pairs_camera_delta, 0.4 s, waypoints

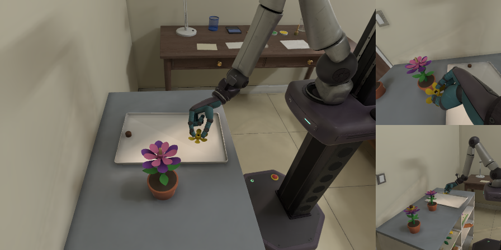R 35 29 808, -12 99 -8, -99 -11 9, 7, tips 15 31 124, 15 62 126, 7 44 68, -10 41 60, -22 41 54. Base. Camera 1533, 2 -74 -68

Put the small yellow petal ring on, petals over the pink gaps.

position x=-65 y=-11 z=-97 rotation rx=-0.8 ry=+23.0 rz=+21.0 grip=-7 thumb thumb_x=+1 thumb_y=+7 thumb_z=-2 index index_x=+1 index_y=-7 index_z=-2 middle middle_x=+0 middle_y=+0 middle_z=+0 ring ring_x=+0 ring_y=+0 ring_z=+0 little little_x=+0 little_y=+0 little_z=+0
